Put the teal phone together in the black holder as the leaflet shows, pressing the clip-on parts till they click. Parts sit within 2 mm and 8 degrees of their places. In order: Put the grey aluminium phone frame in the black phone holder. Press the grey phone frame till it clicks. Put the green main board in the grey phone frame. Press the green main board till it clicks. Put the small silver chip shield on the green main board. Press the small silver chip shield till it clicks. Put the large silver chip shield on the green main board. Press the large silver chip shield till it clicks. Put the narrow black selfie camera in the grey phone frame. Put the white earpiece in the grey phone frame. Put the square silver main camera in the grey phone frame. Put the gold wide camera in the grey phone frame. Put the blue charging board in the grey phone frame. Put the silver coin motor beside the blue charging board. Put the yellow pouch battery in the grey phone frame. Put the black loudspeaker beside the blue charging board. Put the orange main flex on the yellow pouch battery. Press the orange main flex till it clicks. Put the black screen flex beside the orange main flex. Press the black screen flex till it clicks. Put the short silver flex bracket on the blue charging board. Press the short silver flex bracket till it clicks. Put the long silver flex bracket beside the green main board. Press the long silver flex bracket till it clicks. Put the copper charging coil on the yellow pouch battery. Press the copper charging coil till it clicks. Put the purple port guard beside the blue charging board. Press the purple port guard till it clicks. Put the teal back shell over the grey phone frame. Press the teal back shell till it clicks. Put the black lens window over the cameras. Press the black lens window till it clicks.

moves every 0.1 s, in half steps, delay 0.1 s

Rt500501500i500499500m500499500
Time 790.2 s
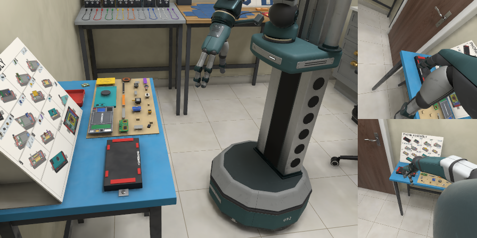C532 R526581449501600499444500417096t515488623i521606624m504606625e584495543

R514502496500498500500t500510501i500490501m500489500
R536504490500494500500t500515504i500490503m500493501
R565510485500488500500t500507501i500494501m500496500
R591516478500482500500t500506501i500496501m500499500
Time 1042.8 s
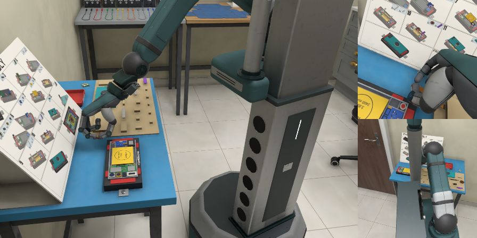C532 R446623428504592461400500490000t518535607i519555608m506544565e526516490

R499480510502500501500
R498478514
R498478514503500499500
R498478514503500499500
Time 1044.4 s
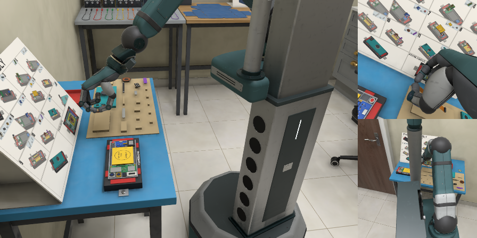C532 R444610444503595468400500490000t518535606i519555608m506544565e531506499

R494496525504500499500
R494498527504500501500
R496500526504500501500t500503499i501496498
R497502524504500501500
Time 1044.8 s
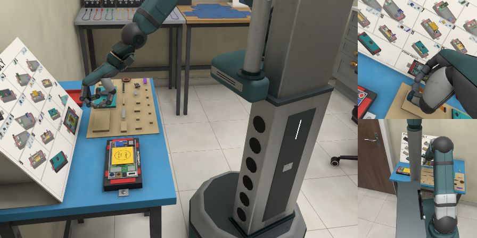C532 R443610449503596471400500490000t518535606i519555608m506544565e531504501

R496504526504500501500
R494506525504500499500
R495506524504500499500
R495508524504500501500
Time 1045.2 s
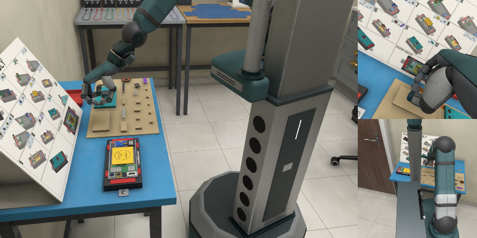C532 R442610454503596474400500490000t518535606i519554608m506544565e530504503

R497510524504500501500
R497512524
R497514522502500501500
R498516520504500501500
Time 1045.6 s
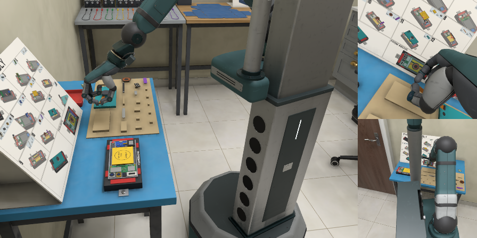C532 R441613459502597476400500490000t518535606i519554608m506544565e530504504

R496516520
R496516520503500499500
R497518518503500499500
R497518516502500501500
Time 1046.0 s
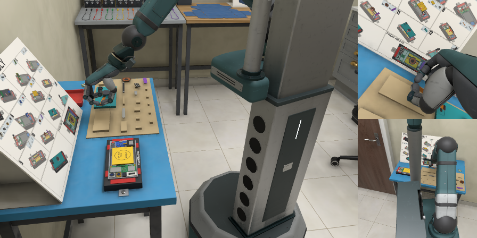C532 R441616463502598478400500490000t518535606i519554608m506544565e528506505

R498520514502500501500
R498522514502500501500
R498522512
R499522510502500501500
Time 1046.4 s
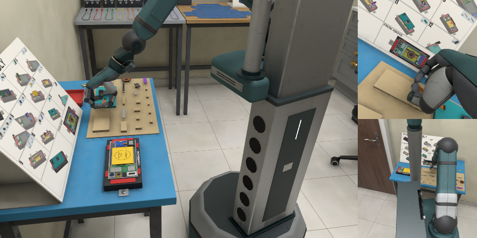C532 R440621466502598480400500490000t518535606i519554608m506544565e526507506

R499522510
R498524508
R498522506
R501514504
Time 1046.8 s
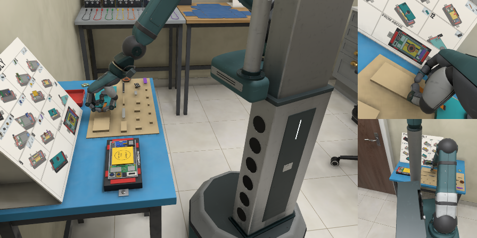C532 R440625468502598481400500490000t518535606i519554608m506544565e523510506

hold
hold
hold
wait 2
R501498498
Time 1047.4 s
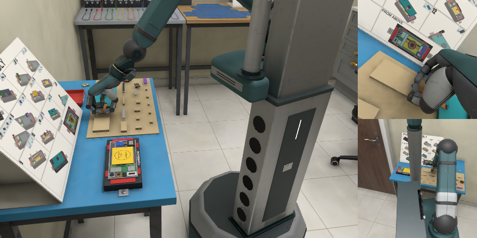C532 R440627469502598481400500490000t518535606i519554608m506544565e522511505

hold
hold
hold
R500496500
R501490498
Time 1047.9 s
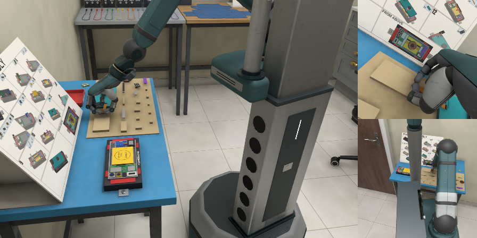C532 R440627469502598481400500490000t518535606i519554608m506544565e523511505

R504480489498500499500
R505474476496500499500
R506472462496498499500
R508476446496496499500
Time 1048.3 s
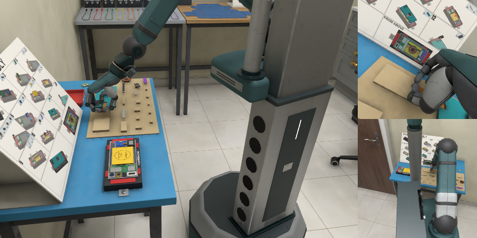C532 R441624466502598479400500490000t518535606i519554608m506544565e524509505

R513488424492496500500
R516498409490496499500
R516504400490496499500
R516504400490494499500
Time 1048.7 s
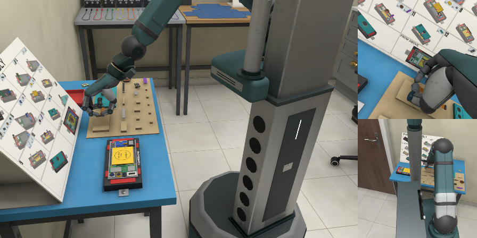C532 R443621451503597475401500488000t518535606i519554608m506544565e526510500

R516506409490496499500
R514504421492496500500
R511508443494498500500
R509512465496498501500
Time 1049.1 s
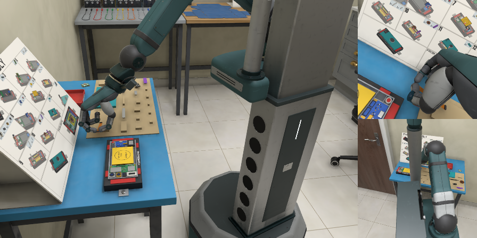C532 R445622432505595469401500484000t518535606i519554608m506544565e526514492

R505516483
R502516492498500499500
R501514498
R500512500
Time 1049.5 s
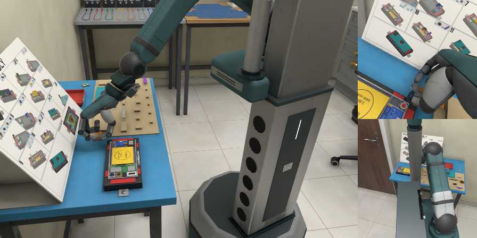C532 R446625427506594467401500483000t518535606i519554608m506544565e525517489

hold
hold
hold
R501500504500500500500
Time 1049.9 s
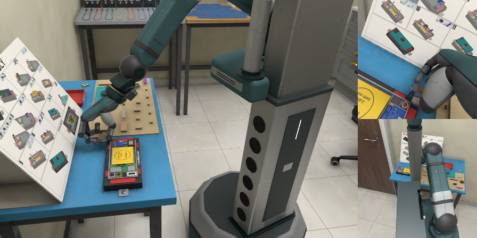C532 R446626427506594467401500484000t518535606i519554608m506544565e525518489

R500500506
R500500506
R498498506
R498496506502500501500
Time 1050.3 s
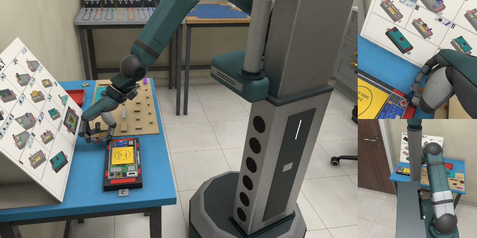C532 R446626428506594467401500484000t518535606i519554608m506544565e525518489

R499494504
R501492504
R501490504
R501488504
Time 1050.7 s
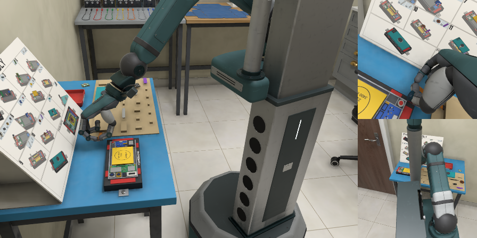C532 R446625429505594467401500484000t518535606i519554608m506544565e525517489

R498488506
R498486506
R500484508
R500482508502500501500
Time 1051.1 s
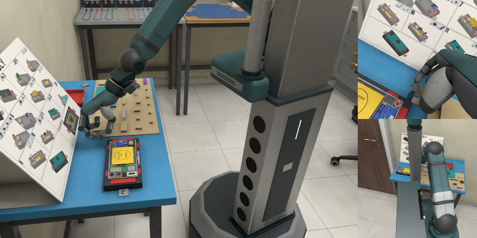C532 R446622430505594468401500484000t518535606i519554608m506544565e526515490

R499482510
R498482512
R498482514502500501500
R497480516t499504498i500496498
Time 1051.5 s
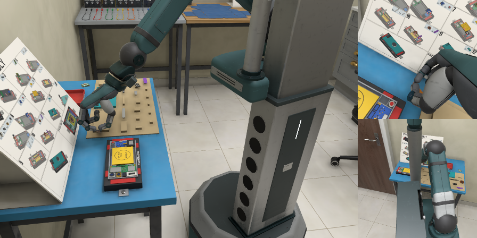C532 R445618432505595469401500484000t518535606i519554608m506544565e527513492

R497482516503500499500
R499488510503500499500t499503499i500497498
Rm500500501
Rm500500502
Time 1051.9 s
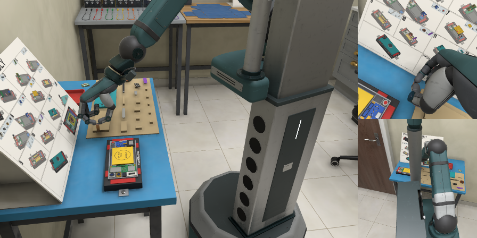C532 R445615435505595470401500484000t517535606i519554608m506544565e528510494

Rm500500503
hold
R499494504
R499490510502500501500
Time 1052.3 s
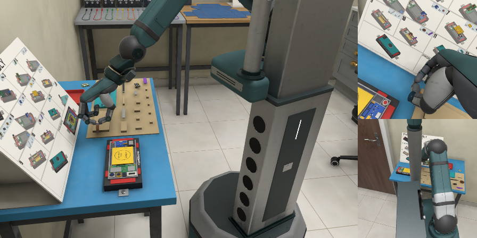C532 R445615435505595470401501484000t517535607i519554608m507544567e528510494

R499488516
R498488520502500501500
R497486522504500501500
R497486524
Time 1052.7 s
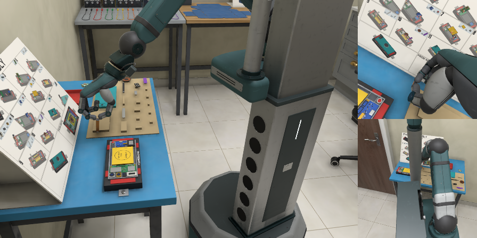C532 R444613439505596472401500484000t517535607i519554608m507544568e529509496

R496488526504500501500
R496490528504500501500
R495494530504500499500
R495496530506500500500
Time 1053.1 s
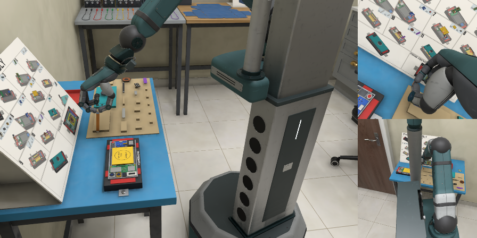C532 R444611444504596474401500484000t517535607i519554608m507544568e530506498

R495496530
R495498530504500501500
R495500530504500501500
R497504530504500501500
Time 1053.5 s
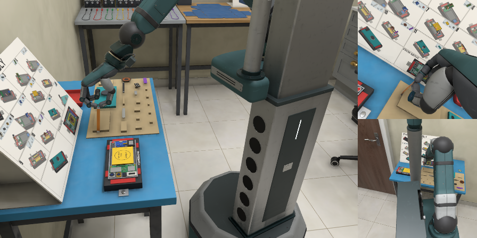C532 R443610450504597477401500484000t517535607i519554608m507544568e530505501

R497506530504500501500
R495508530504500501500
R496510528504500499500t501503498i500498499
R496514526504500499500
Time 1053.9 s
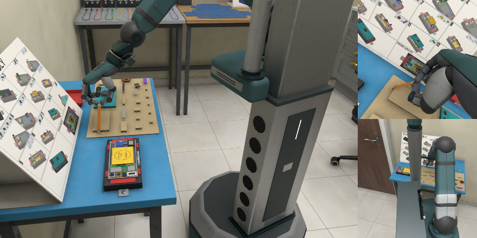C532 R442612457503598480401500484000t517535607i519554607m507544568e530505503

R496514526504500501500
R496516526504500501500
R497518524504500501500
R497520522
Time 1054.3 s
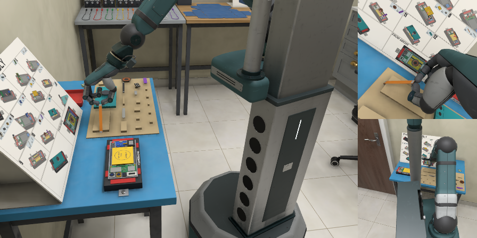C532 R441615462503598483401500484000t518536606i519554608m507544568e528505505

R498522520504500501500
R497522518
R497524516
R498526514502500501500
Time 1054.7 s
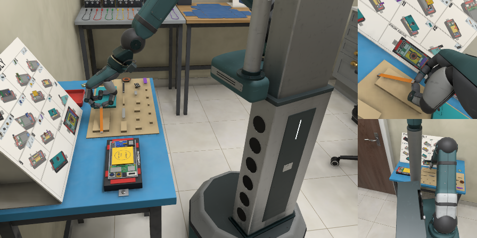C532 R441620466502599484401500484000t518537606i519553607m507544568e526507505

R498526512t500501500i500499500
R499524510
R500518508t500503502i500499501m500499507
R501508504500500500500
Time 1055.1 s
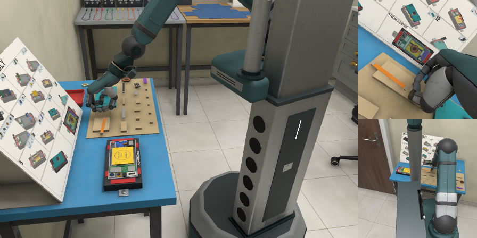C532 R440625468502599485401500484000t518538605i519552607m507544568e524509505

Rt500504501
Rt500501499i500498499
R499496496502498501500m499500500
R498486485505490504500t500498499i500501499
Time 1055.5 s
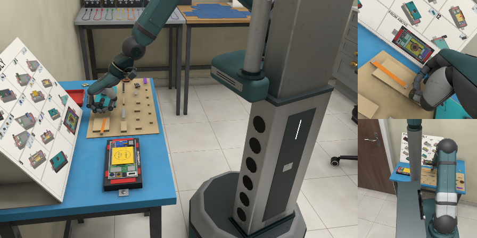C532 R440626468502599486401500484000t518540607i519552608m507543574e523510505

R497480468510478507500t500494500i499507500
R498482441516466509500t500492501i499510500
R495490423517460512500t500494500
R496496425517464512500
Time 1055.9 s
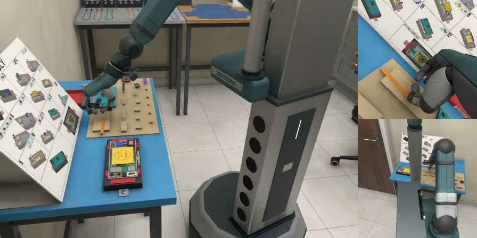C532 R439622460499600495406497465003t518534607i518560608m506543574e524510503

R497498442512472508500
R499496468507484504500
hold
hold
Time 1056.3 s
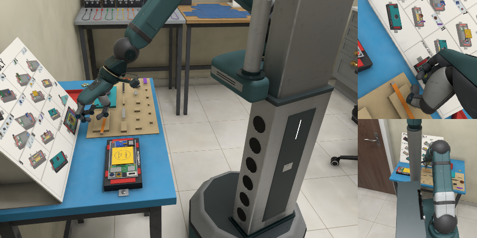C532 R438622451494600502414496449005t518532606i518562608m506543574e524513498

hold
R501500498 B499500499
B492500491
B480500479
B466501466
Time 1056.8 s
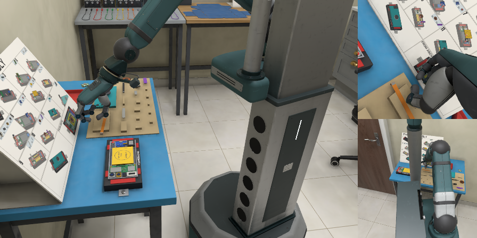C532 R438622451494600502413496450005t518532606i518562608m506543574e524513497

R503500499 B455502456
R499500502 B447502446
B440503440
B436504435
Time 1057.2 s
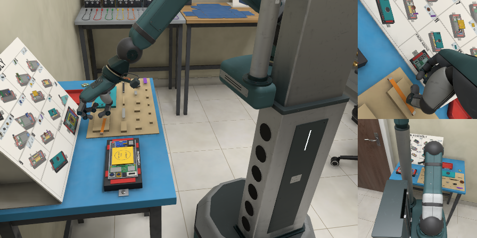C532 R439622455494600503408496462005t518532606i518562608m506543574e530513490

R502500501 B434504433
B436504436
B440503439
B447503446
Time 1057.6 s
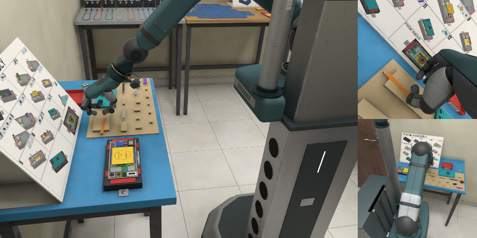C532 R441622460495600504402496481005t518532606i518562608m506543574e537513477

B456502455
R499500502 B467501466
B479501480
R500500500 B492500491
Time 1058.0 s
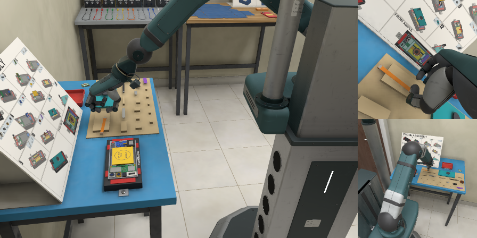C532 R443622463496600505400496494005t518532606i518562608m506543574e541513467

R500500500
hold
hold
hold
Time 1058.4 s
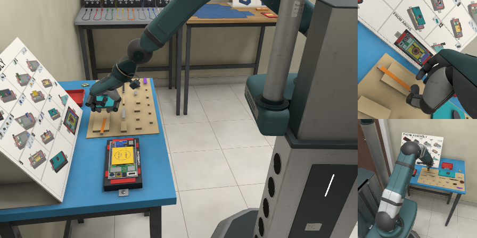C532 R443622464496600504400496495005t518532606i518562608m506543574e541513465

hold
hold
hold
R501500498
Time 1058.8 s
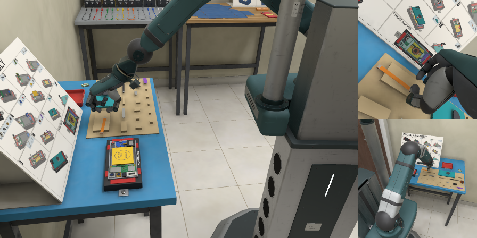C532 R443622464496600504400496496005t518532606i518562608m506543574e541513466

R500508487500498500500
R499518475500496500500
R499528468500494500500
R499532470500494500500
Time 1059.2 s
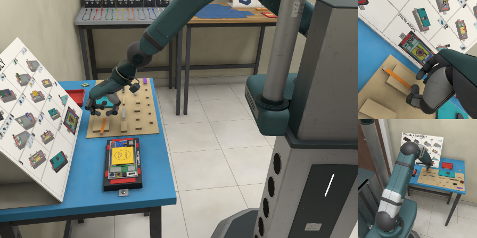C532 R443624460496600504400496494005t518532606i518562608m506543574e540514465

R500528481
R500518492
R501508498
R500502500
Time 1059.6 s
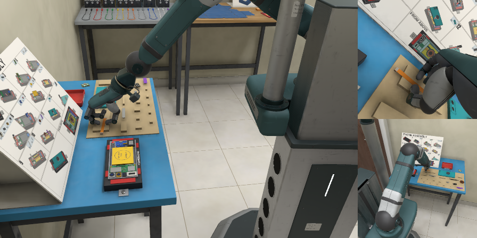C532 R443630457496600504400496491005t518532606i518562608m506543574e538517463

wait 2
Rt500505500i500495500
hold
Ri501495500
Ri501495500
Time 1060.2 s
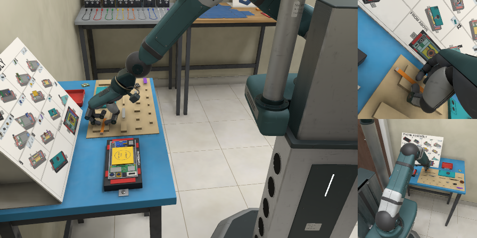C532 R443630457496600504400496492001t518535606i518559608m506543574e538518463

Ri501495500
Rt500501500i500495500
Rt500499499i500499499
Rt500500499i500499498m501501498
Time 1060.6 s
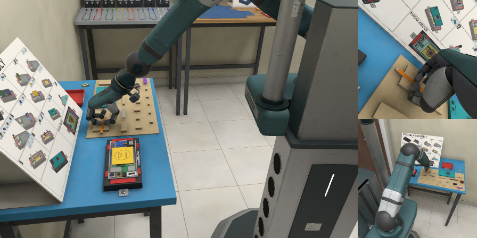C532 R443630457496600504400496492000t518536607i519555609m506543574e538518463

Rt500502498i500497498m501500497
Rt500503499m500500497
Rm500500497
hold
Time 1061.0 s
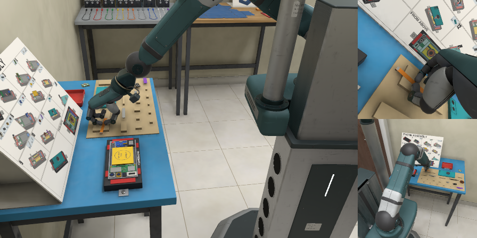C532 R443630457496600504400496492000t518536606i519554608m507543571e538518463

Rt500502499m500500498
hold
R500498500
R500496500
R500494500
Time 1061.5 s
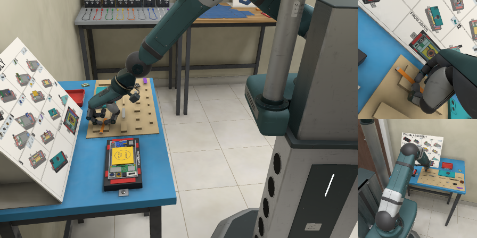C532 R443630457496600504400496492000t518536606i519554608m506543569e538518463

R502490501
R506476500501500498500
R516464501502500494500
R552468501500500494500
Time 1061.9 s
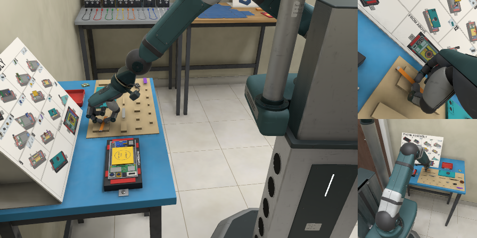C532 R443627457496600504400496491000t518536606i519554608m506543569e539516463

R585480503500500494500
R589488503
R573492502
R542496500
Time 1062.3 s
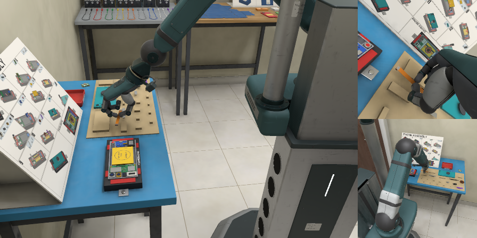C532 R458622458499600505400500491000t518536606i519554608m506543569e547506463

hold
hold
hold
B496500503
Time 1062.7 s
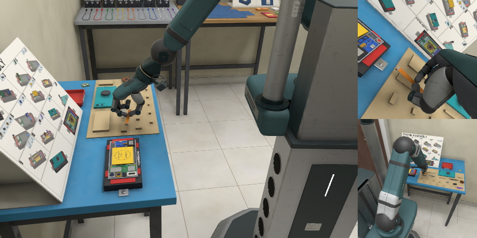C532 R463621458500600505400500491000t518536606i519554608m506543569e550503463

B483500512
R501500498 B468499523
B456499531
R501500496 B452499533
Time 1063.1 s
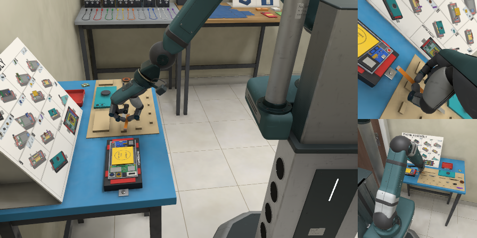C532 R463622446500600504401500488000t518536606i519554608m506543569e550503454

B456499529
B469499522
B486500510
R500500508
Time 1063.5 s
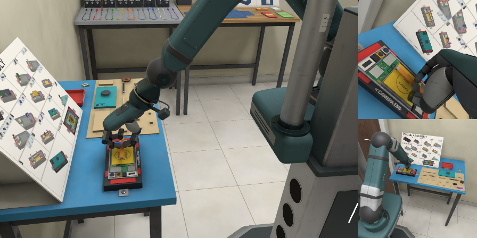C532 R465622415500600505402501479000t518536606i519554608m506543569e551503432

hold
hold
hold
hold
